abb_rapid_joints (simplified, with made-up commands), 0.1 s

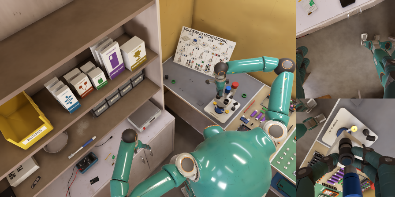R joints 120 66 -95 112 -67 89 -88, 393 -190 224, -6 -16 -99, 90 -44 1, 18, tips 0 -18 145, 12 18 146, -12 16 146. L joints 116 131 -97 138 -73 93 -61, 223 421 205, 0 0 -100, 0 -100 0, 126, tips 0 75 145, 12 -74 147, -12 -74 147. Torso joints 479. Base. Camera -198 390 1350, 54 -11 -84, -33 -94 -9
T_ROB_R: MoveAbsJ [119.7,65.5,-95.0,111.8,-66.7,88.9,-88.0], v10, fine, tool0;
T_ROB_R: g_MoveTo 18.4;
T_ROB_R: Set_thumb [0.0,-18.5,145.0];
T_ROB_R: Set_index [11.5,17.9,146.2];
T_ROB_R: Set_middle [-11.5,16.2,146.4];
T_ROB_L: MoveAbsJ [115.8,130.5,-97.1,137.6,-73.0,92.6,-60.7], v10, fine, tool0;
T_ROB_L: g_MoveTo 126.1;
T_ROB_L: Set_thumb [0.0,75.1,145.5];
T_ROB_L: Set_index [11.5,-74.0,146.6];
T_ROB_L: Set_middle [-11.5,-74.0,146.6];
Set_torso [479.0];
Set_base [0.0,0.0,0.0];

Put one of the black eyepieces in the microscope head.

T_ROB_R: MoveAbsJ [119.2,65.5,-95.1,112.2,-67.2,88.4,-87.7], v30, fine, tool0;
T_ROB_R: g_MoveTo 3.8;
T_ROB_R: Set_thumb [0.0,-3.0,138.8];
T_ROB_R: Set_index [11.5,6.7,142.0];
T_ROB_R: Set_middle [-11.5,4.4,142.2];
